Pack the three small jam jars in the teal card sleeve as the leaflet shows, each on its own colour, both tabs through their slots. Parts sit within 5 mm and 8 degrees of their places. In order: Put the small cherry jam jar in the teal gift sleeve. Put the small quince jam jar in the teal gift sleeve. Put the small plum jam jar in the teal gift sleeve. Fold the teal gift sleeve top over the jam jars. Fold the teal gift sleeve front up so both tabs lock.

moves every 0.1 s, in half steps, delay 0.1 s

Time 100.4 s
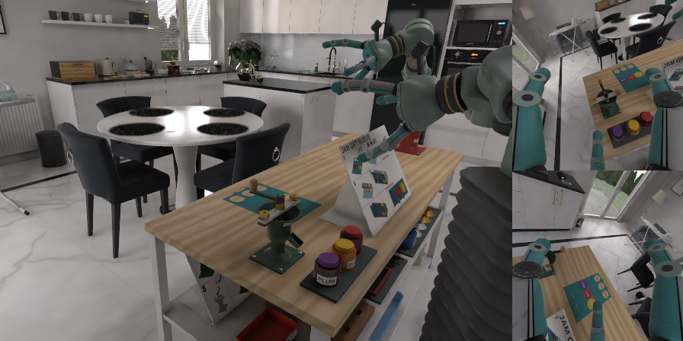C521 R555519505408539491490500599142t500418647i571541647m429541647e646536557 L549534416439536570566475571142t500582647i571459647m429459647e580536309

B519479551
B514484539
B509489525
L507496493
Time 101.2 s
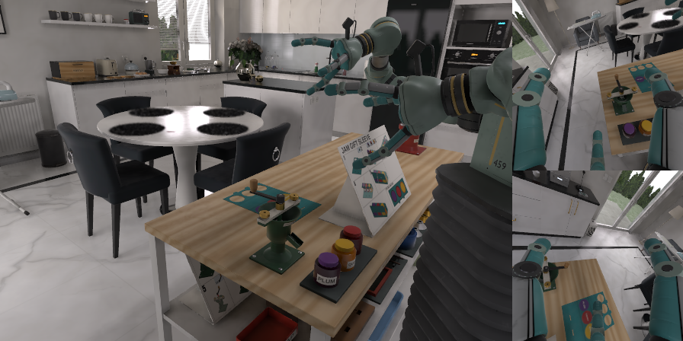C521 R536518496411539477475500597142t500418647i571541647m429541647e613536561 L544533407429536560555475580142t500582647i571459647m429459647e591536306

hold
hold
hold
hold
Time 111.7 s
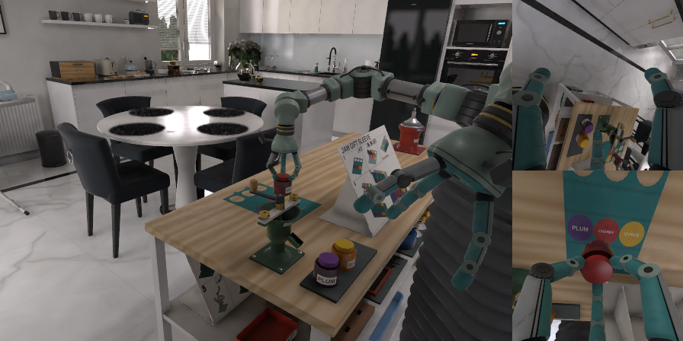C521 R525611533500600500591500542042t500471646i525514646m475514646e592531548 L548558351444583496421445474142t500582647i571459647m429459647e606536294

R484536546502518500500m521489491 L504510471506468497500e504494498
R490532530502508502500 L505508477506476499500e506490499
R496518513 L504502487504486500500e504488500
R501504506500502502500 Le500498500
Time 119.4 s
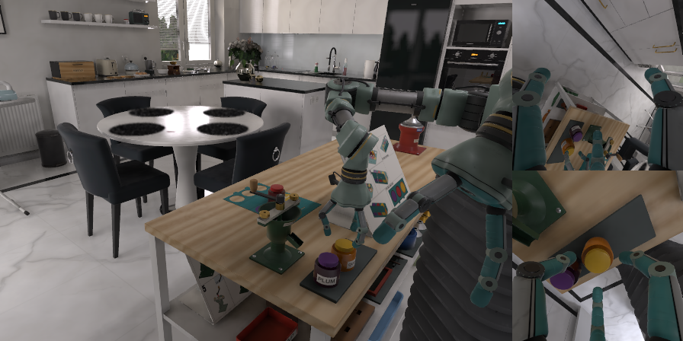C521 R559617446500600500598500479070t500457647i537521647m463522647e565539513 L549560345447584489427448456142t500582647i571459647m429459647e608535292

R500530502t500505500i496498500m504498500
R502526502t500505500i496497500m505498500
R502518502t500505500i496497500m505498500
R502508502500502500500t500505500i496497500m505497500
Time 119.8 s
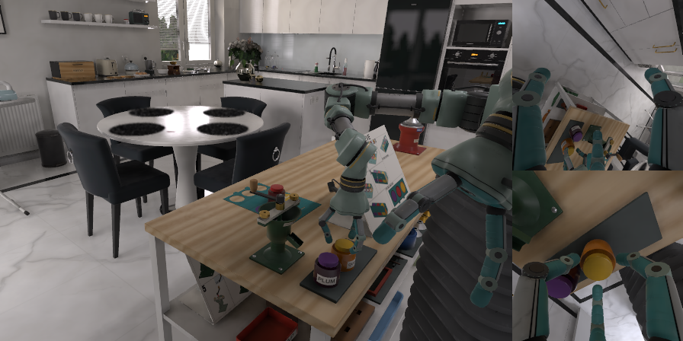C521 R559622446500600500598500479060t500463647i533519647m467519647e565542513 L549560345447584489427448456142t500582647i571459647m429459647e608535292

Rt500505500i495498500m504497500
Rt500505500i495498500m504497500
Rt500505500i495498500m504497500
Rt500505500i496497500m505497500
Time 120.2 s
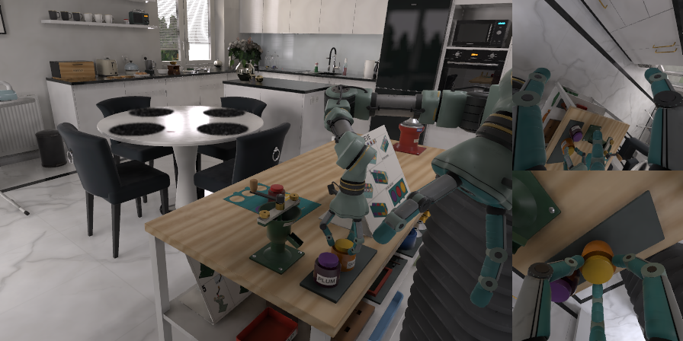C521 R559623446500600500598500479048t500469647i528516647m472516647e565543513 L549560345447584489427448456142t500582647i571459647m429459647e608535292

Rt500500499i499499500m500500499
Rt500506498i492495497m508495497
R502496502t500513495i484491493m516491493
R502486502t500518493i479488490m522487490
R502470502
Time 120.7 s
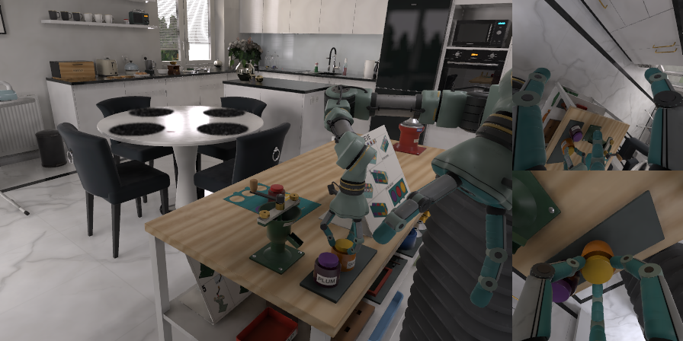C521 R559623446500600500598500479043t500471646i525515646m474515646e565543513 L549561345447584489427448456142t500582647i571459647m429459647e608535292

R501448506
R502430514t500516494
R499422542
R497424573
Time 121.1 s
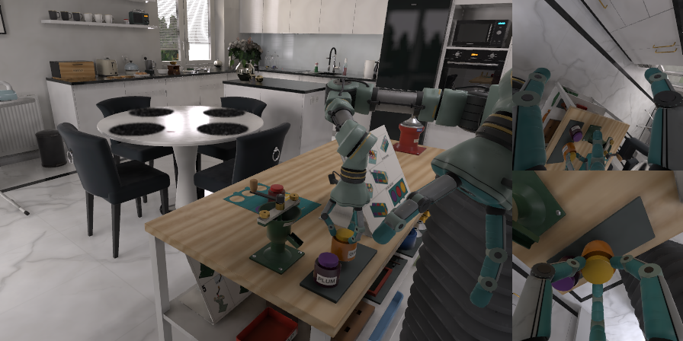C521 R559614447500600500598500479042t500472646i525515646m474515646e566539514 L549561345447584489427448456142t500582647i571459647m429459647e608535292

R488438600
R480452613
R466466617e563472583
R456474614500502500500
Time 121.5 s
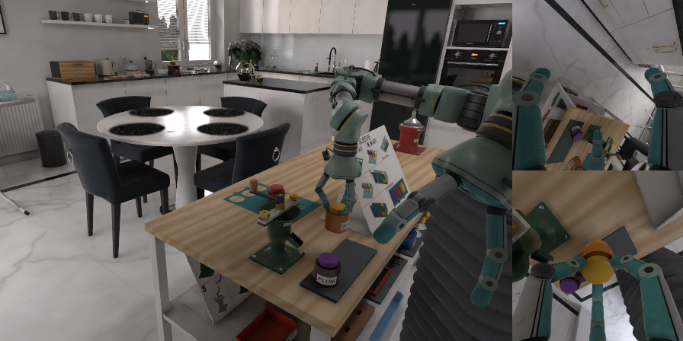C521 R556604465500600500598500479042t500472646i525515646m474515646e574531529 L549560345447584489427448456142t500582647i571459647m429459647e608535292

R447480611
R447486609
R454490613
R462496618
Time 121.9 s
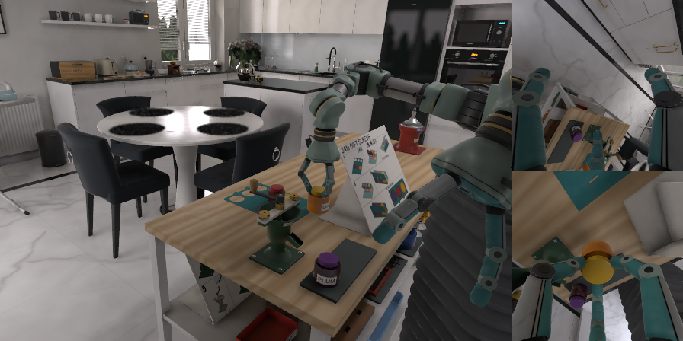C521 R546601488500600499598499478042t500472646i525515646m474515646e588528544 L548560345447584489427448456142t500582647i571459647m429459647e608535292

R471500621502502500500
R477504624
R481504621
R481506623
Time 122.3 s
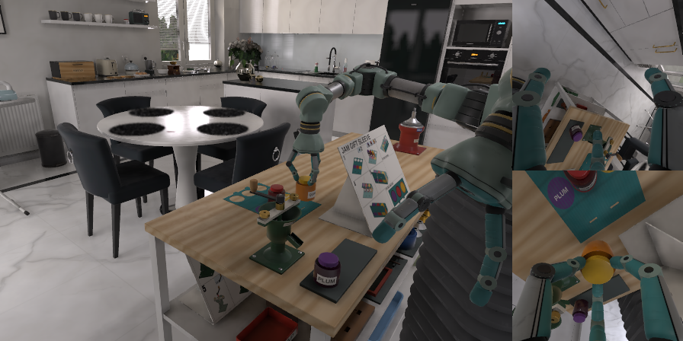C521 R541602511501600500597499477042t500472646i525515646m474515646e597530551 L549560345447584489427448456142t500582647i571459647m429459647e608535292

R481504621
R481504621e526504517
R481504619500502502500e515502510
R480504617
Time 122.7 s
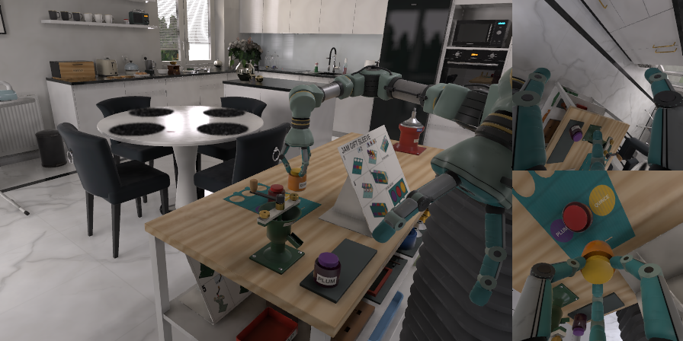C521 R537604533501600499597499477042t500472646i525515646m474515646e602532555 L549560345447584488427448456142t500582647i571459647m429459647e608535292

R483504607
R487502592
R491500570
R494498547
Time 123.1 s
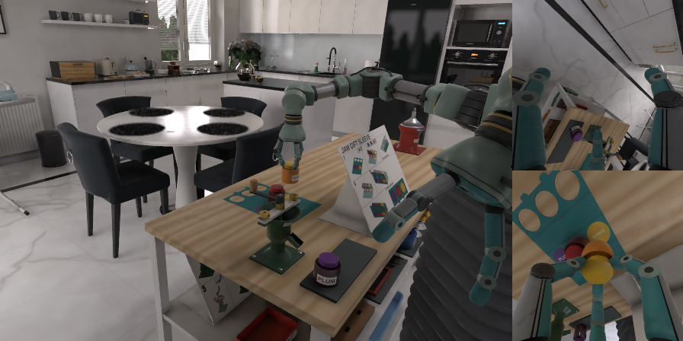C521 R534605550500600499597499476042t500472646i525515646m474515646e603533556 L549560346447584488427448456142t500582647i571459647m429459647e608535292

R499496524
hold
R502494500502500500500
hold
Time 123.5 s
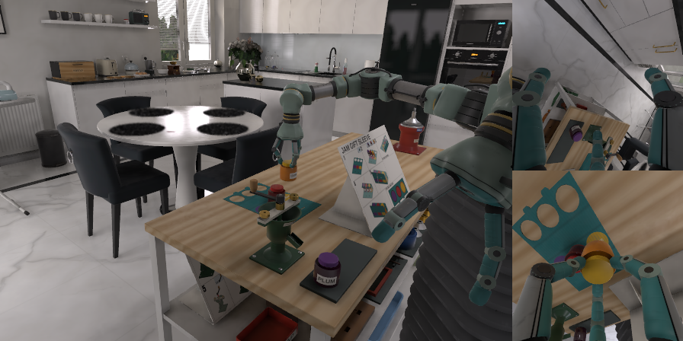C521 R533606555500600499597500476042t500472646i525515646m474515646e603533556 L549560346447584488427448456142t500582647i571459647m429459647e608535292

hold
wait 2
R503494496
R503494494
hold
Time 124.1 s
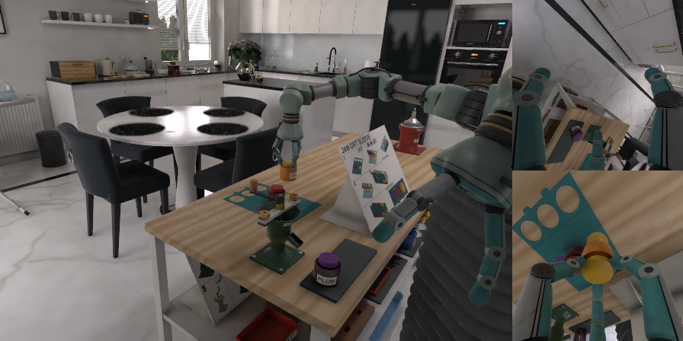C521 R533606554501600500597500476042t500472646i525515646m474515646e602533556 L549560346447584488427448456142t500582647i571459647m429459647e608535292

Ri481488491m520487491
R504494498
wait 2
R504512498
R502534498
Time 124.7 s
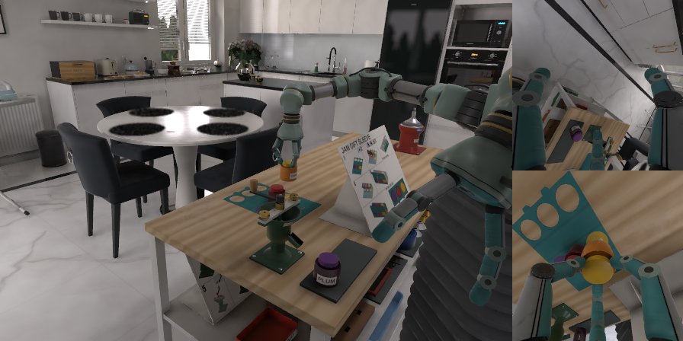C521 R533606554500600500597500476042t500472646i525515646m474515646e603533556 L549560346447584488427448456142t500582647i571459647m429459647e608535292

R502558500
R502570500500500502500
R504568500
R504556498
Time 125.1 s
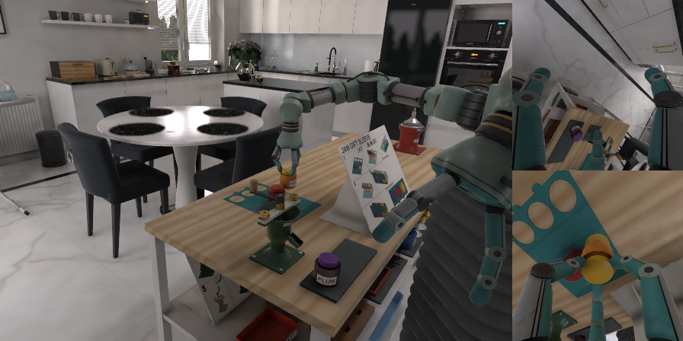C521 R533615554501600500597499476042t500472646i525515646m474515646e601537555 L549560345447584488427448456142t500582647i571459647m429459647e608535292

R502538498
R502524498
R504510498
hold
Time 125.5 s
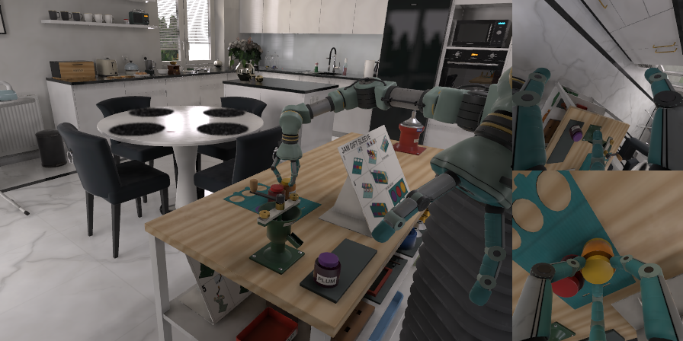C521 R533625554500600500597500476042t500472646i525515646m474515646e600541554 L549560346447584488427448456142t500582647i571459647m429459647e608535292

hold
hold
R502496500
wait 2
Rt500512496i485491494m515490494
Rt500504498i495497498m505496498
Rt500499500i501500500m499500500
Rt500498500i502501500m498501500
Rt500497500i503502500m498502500
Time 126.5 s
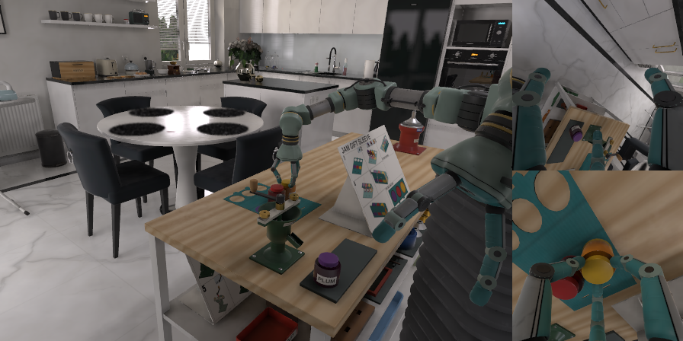C521 R533625554500600500597500476045t500470646i526515646m473515647e600542554 L549560345447584488427448456142t500582647i571459647m429459647e608535292

Rt500496500i503502500m497502500
Rt500488500i510506500m490506500
Rt500488500i510506500
hold
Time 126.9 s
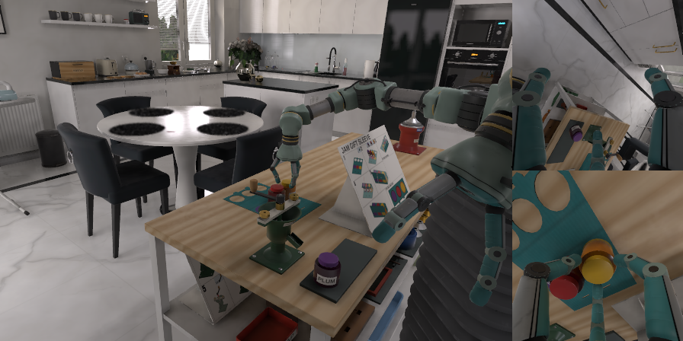C521 R533625554500600500597500476060t500462646i532519647m467519647e600542554 L549560345447584488427448456142t500582647i571459647m429459647e608535292

hold
Rm498501500
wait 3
R502494498
R502474498
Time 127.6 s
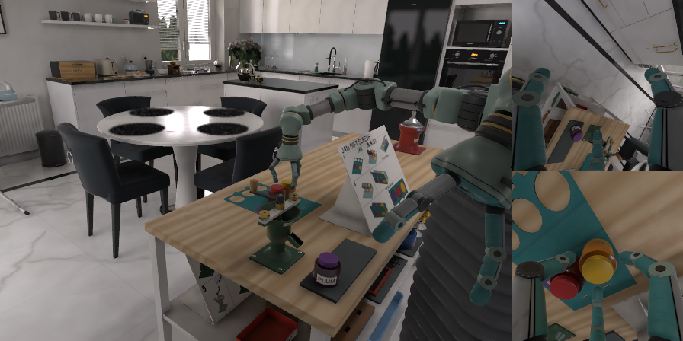C521 R533625554500600500597500476073t500456646i538522646m462522647e600542554 L549560345447584488427448456142t500582647i571459647m429459647e608535292

R503450494500500502500
R506426471501500506500
R509418440501502512500
R513426410502502516500
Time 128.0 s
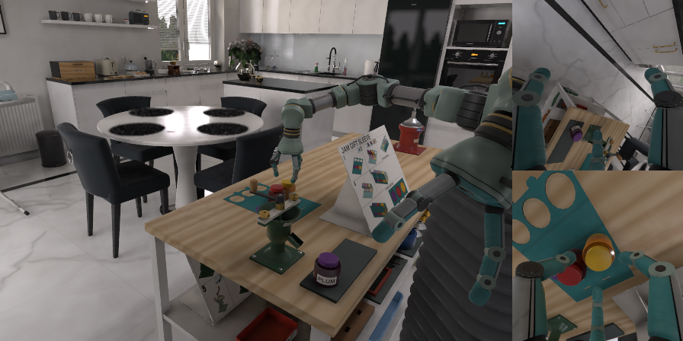C521 R533615550496600500597504476073t500456646i538522646m462522647e604537557 L548560346447584488427448456142t500582647i571459647m429459647e608535292

R515440391501502520500e524478511
R516450383501500522500e515480506
R515452379501500524500
R515452379501500524500
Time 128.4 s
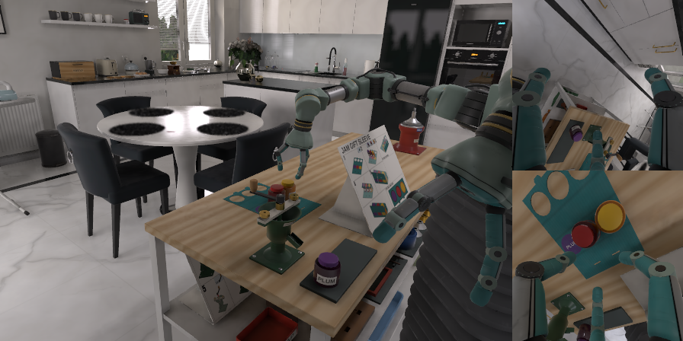C521 R535605529483598502595517475073t500456646i538522646m462522647e608534559 L549560345447584488427448456142t500582647i571459647m429459647e608535292

R517452379499500524500
R517454379499500522500
R517454379499500522500
R515456379501500520500
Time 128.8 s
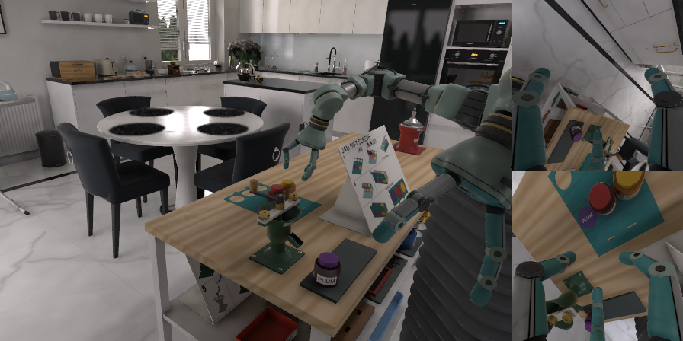C521 R537597510470595502592530475073t500456646i538522646m462522647e606532558 L549560345447584488427448456142t500582647i571459647m429459647e608535292

R517460377500502518500e436468456
R521472376500502512500
R525482376
R531496375500500496500
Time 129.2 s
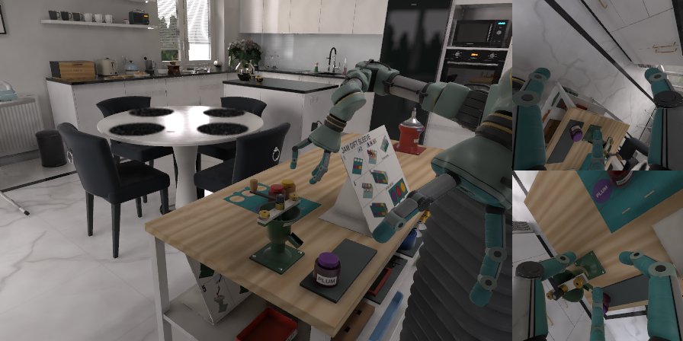C521 R540591488460592503588539475073t500456646i538522646m462522647e596527550 L549560345447584488427448456142t500582647i571459647m429459647e608535292

R533506377498500486500
R535516379497500478500
R538524382499500474500e418502395
R540530384499500472500e426508394
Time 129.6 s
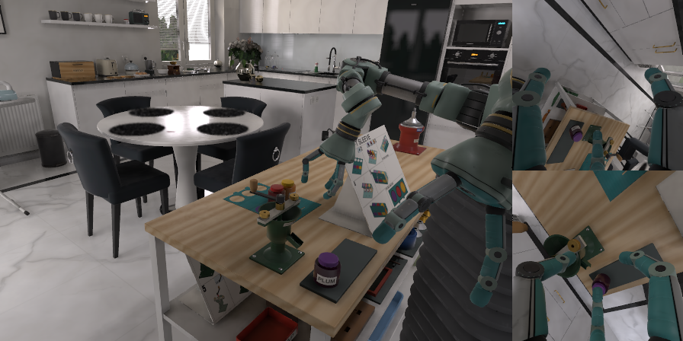C521 R546593465468595502591531474073t500456646i538522646m462522647e579524534 L549560345447584488427448456142t500582647i571459647m429459647e608535292

R536534385498500470500
R524544388496500470500
R509554394497498472500
R487568411497498476500
